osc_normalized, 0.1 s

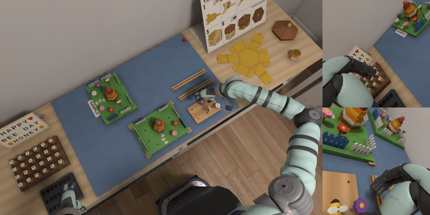R 523 -295 86, 0 0 -100, 70 71 0, 39, tips 13 13 105, 20 65 106, 6 66 106. L 418 353 251, 0 0 -100, -100 0 0, 81, tips 13 10 103, 18 -89 104, 3 -89 105. Base. Camera 304 80 1098, 27 -17 -95, -52 -85 0

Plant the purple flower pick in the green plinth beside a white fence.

[0.003, 0.000, -0.022, 0.000, 0.000, 0.000, 0.03, 0.005, 0.008, 0.000, 0.000, 0.000, 0.000, 0.000, 0.000, 0.000, 0.000, 0.000, 0.000, 0.000, 0.000, 0.000, -1.00, 0.000, 0.000, 0.000, 0.000, 0.000, 0.000, 0.000, 0.000, 0.000, 0.000, 0.000, 0.000]
